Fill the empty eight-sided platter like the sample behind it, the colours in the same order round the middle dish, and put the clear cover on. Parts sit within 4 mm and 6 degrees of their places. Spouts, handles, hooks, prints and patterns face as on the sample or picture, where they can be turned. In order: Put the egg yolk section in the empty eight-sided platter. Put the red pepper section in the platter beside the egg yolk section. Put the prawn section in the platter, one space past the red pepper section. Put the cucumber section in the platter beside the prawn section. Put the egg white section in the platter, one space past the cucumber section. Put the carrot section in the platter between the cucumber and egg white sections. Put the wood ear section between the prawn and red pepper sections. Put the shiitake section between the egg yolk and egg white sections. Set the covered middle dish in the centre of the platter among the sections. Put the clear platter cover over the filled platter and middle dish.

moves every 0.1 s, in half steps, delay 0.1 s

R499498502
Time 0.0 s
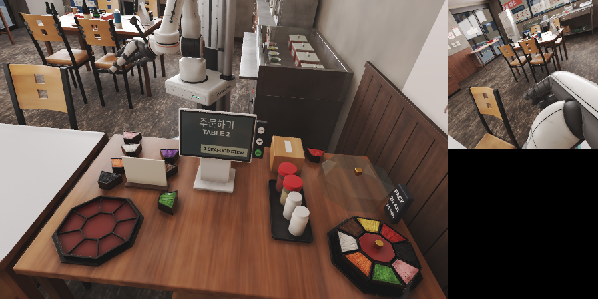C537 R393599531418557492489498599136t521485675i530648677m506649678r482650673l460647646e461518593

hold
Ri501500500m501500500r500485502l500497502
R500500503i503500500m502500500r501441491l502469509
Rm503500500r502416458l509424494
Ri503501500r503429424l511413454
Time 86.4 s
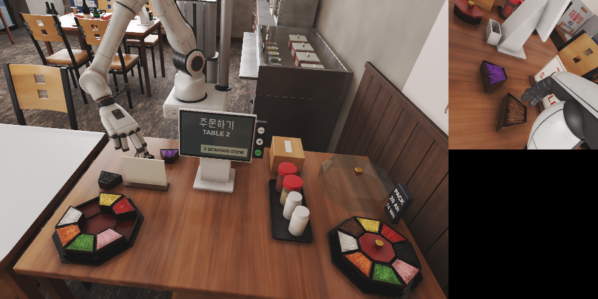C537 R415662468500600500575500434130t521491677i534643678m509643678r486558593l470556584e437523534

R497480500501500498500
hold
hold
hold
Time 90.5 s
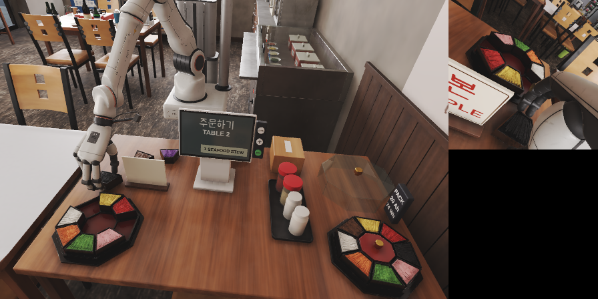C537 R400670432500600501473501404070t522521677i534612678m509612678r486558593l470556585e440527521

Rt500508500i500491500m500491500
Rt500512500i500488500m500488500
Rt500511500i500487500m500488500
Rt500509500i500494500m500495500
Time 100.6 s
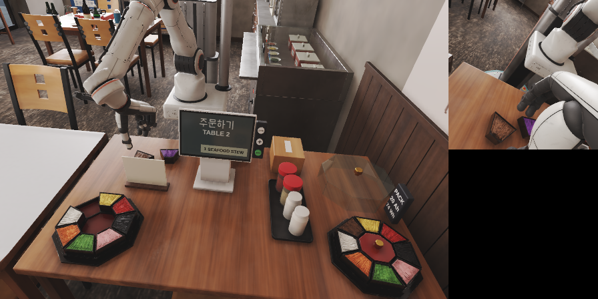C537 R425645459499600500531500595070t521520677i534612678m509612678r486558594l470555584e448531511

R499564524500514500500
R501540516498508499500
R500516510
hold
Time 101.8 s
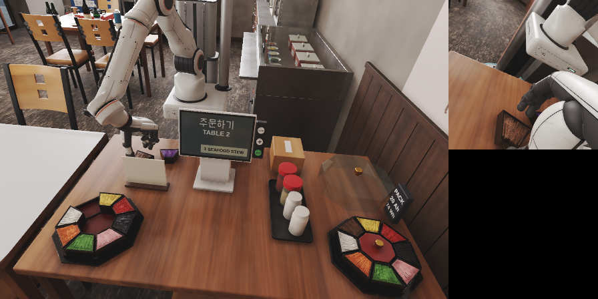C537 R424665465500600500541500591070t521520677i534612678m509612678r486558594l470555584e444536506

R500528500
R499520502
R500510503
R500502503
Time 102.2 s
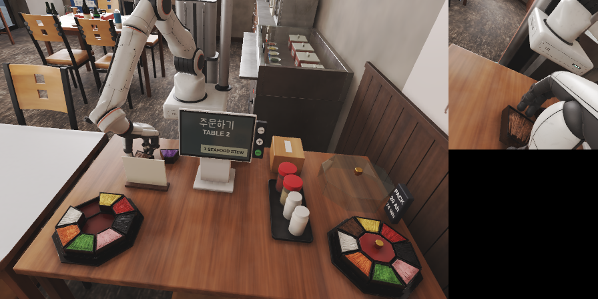C537 R424669465500600500542500591070t521520677i534612678m509612678r486558594l470555584e443538504

R502500501
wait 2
Rt500503500i500497500m500497500
Rt500509500i500491500m500491500
Rt500512500i500488500m500488500
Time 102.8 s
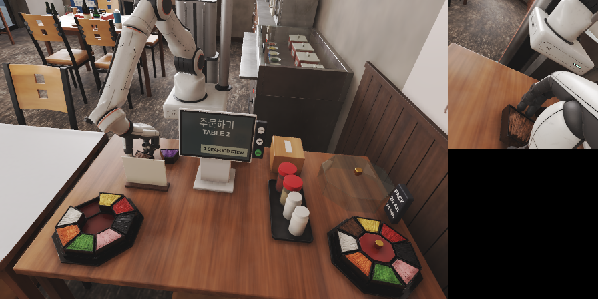C537 R424670464500600500541500591064t521523677i534609678m509609678r486558594l470555584e443538504

Rt500512500i500487500m500488500
Rt500504500i500494500m500499500
Rt501505499i499497499m500498499r500500499l500500499
Rt501514497i499495498m500495497r500500496l500500496
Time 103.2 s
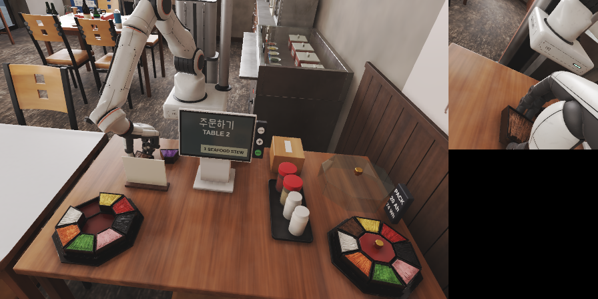C537 R424669464500600500542500591053t521528677i534601679m509602679r486558594l470555584e443538504

Rt502520496i499492498m499491497l501501496
Rt502519496i499491498r500500496l501501496
Rt502520496i499489498m499490498r500500496l501501496
Rr500500496
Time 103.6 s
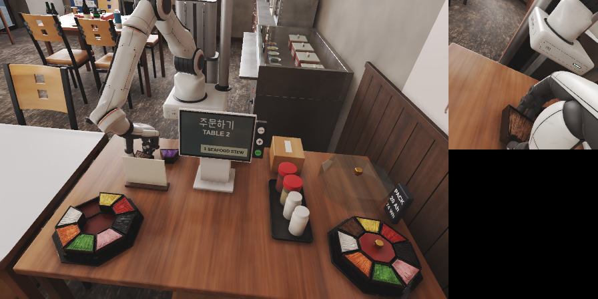C537 R424670464500600500541500591050t521530677i534602678m509602678r486557588l470557579e443538504

Rt501519496r500501496l500501497
Rm500490497r500501496l500501497
R499496502
R499488502r500501496l500501497
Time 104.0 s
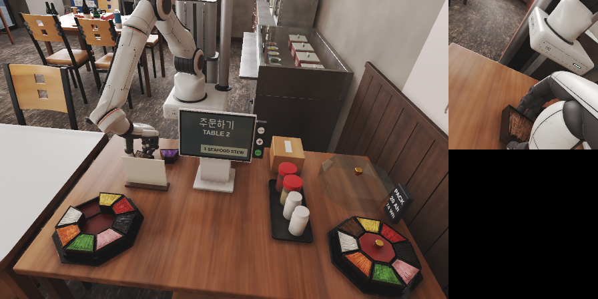C537 R424670464500600500541500591050t521530677i534601678m509602678r486558584l470558576e443538504

R500474500
R496448492500496500500
R492424484500490500500r499502498l500501499
R489408474500486500500
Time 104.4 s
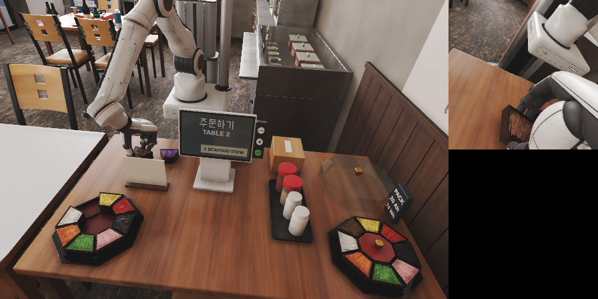C537 R424662463500600500539500592050t521530677i534601678m509602678r486559581l469559573e444536506

R487402468502484501500
R483402460502480501500
R481406456502476501500
R477420448500472503500
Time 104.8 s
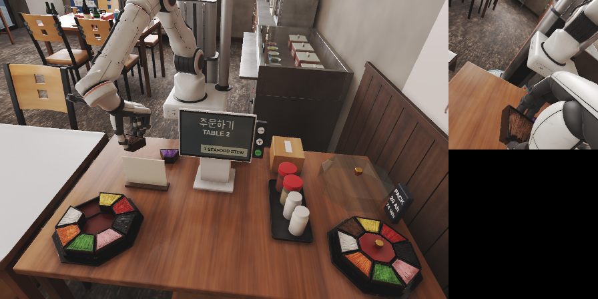C537 R420641455501600500526500596050t521530677i534601678m509602678r486560580l469560572e447532509

R474438438500470503500
R472464431502466501500
R470486427502464501500
R468498426500462503500
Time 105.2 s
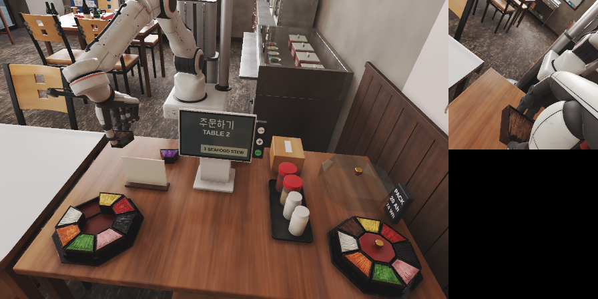C537 R415629442501600500503500600050t521530677i534601678m509601678r486560580l469560572e447536504

R468500426499462502500
R468500426499462502500
R467506428498462503500
R470522427498462503500
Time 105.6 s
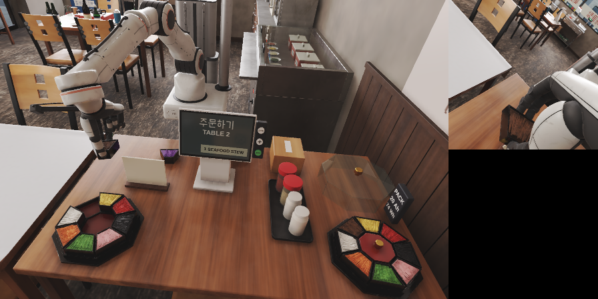C537 R407630423501600501472499596050t521530677i534601678m509601678r486560580l469560572e447550491

R470540430497464500500
R470560430497464500500
R471574436496466502500
R476578439496468502500
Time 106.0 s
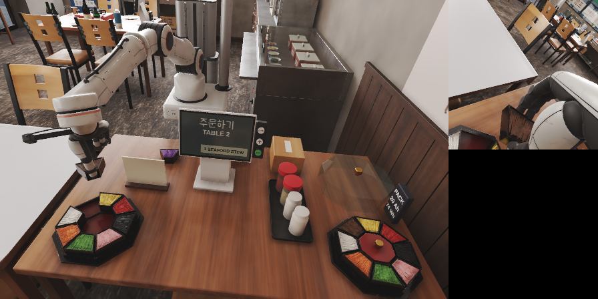C537 R401640411501600501451499587050t521530677i534601678m509601678r486560580l469560572e446561484

R480572447496472502500
R485552464496482502500
R490532480496490502500
R496512492
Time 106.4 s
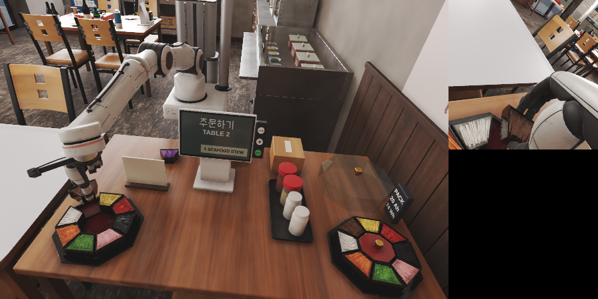C537 R397653401501600501437500578050t521530677i534601678m509601678r486560580l469560572e446575478

hold
hold
hold
R499504502
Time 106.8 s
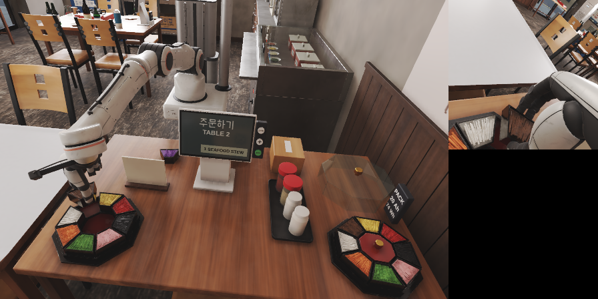C537 R397654400500600500436500577050t521530677i534601678m509601678r486560580l469560572e446576478

R499510502
R500524503
R500534503
R500540503
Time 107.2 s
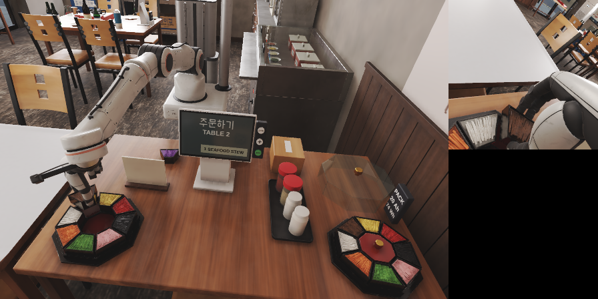C537 R397659400500600500436500577050t521530677i534601678m509601678r486560580l469560572e445577477

R500538503
R500530503
R500520500
R500510500
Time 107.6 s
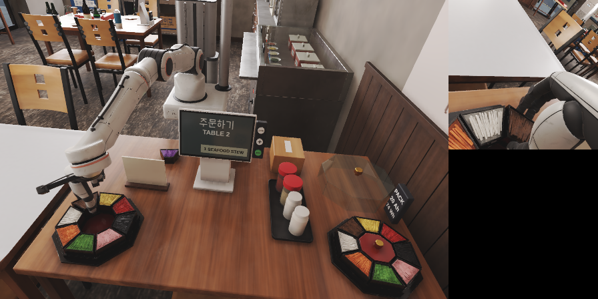C537 R397666400500600500436500577050t521530677i534601678m509601678r486560580l469560572e445580476

R500506503
R500502503
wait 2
Rt500510499i499495499m500495499
R500498503t500500501i500499500m500499500
R500496503t500499500i500501500m500501500
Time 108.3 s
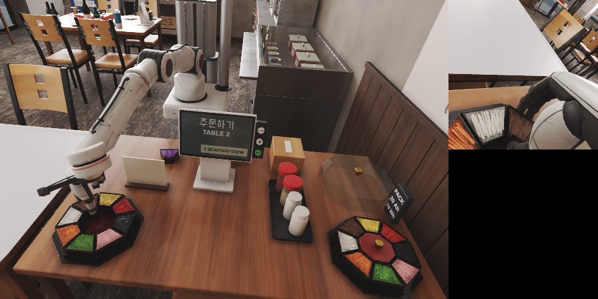C537 R397668400500600500436500577051t521529677i534602678m509602678r486560580l469560572e445581476

R500492503t500499500i500502500m500502500
R502484501t500499499i500503500m500503500
R502472501t500498500i500503500m500503500
R510454507500498500500t500494500i500507500m500506500r500500504l501497503
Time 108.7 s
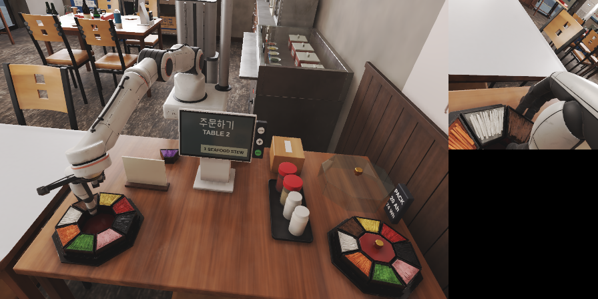C537 R397666400500600500436500577055t521527677i534604678m509604678r486560580l469560572e445580476

R519436514500496500500t500496500r500498505l500498504
R538426526500494500500i500504500m500504500r501496506l501497508
R557426538500492500500r500498508l500500505
R566426545502490501500r500500506l501499503
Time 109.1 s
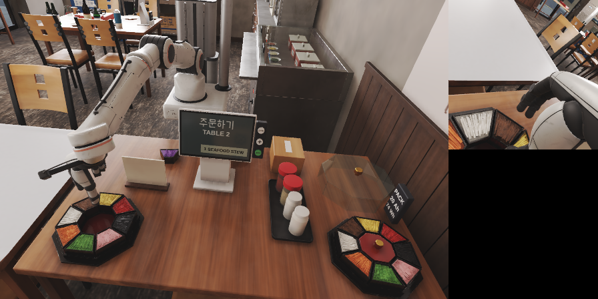C537 R401654403500600499434501575066t521522677i534610678m509610678r486558585l469557577e448567480

R570426547503490500500r500501505l501500502
R571426548503490500500r500500503l501500502
R571428548503490500500r500500503l500500502
R571426548503490500500l500500503
